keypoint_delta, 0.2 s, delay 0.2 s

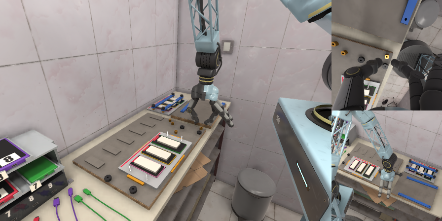R 169 378 688, 0 100 -1, 96 0 -29, 22, tips 0 -24 175, 30 124 157, 0 22 178, -30 125 157. Camera 447, 0 43 90, 100 -1 0

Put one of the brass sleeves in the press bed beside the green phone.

R500529501496499502505499499t500500500i500500500m500500500r500500500
